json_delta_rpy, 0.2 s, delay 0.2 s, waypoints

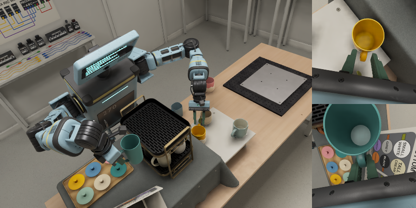R 566 -228 513, 0 24 -97, 100 2 0, 12. L 491 278 219, 31 -40 -86, -79 -61 0, 34. Base. Camera 1087 -344 1237, -61 38 -69, 65 74 -16

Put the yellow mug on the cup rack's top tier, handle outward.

{"right": {"position": {"x": 0.0, "y": 0.1, "z": 0.3}, "rotation": {"roll": 0.0, "pitch": 0.0, "yaw": -0.9}, "grip": 0.00}, "left": {"position": {"x": -1.6, "y": 2.7, "z": -47.6}, "rotation": {"roll": 0.0, "pitch": -0.1, "yaw": -0.8}}, "base": {"forward": -0.1, "left": 0.2, "turn_left": 0.0}}
